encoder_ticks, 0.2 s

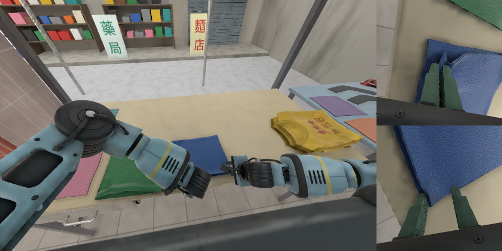R joints 74 62 -96 130 21 -65 -3, 401 -246 833, 53 5 -85, 85 -3 53, 33. L joints 108 -9 -127 102 -121 77 -142, 393 -22 834, 48 17 -86, 87 4 50, 3. Torso joints 474. Base. Head -8 45. Camera 148 -11 1396, 70 -10 -71, -14 -99 0
2887,2750,954,3528,2282,1304,2014,33,3274,1950,602,3211,669,2924,433,3,474,0,0,2048,1957,2559

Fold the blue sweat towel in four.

2889,2755,957,3542,2284,1295,2015,50,3279,1951,606,3221,672,2929,437,43,474,0,0,2048,1957,2559
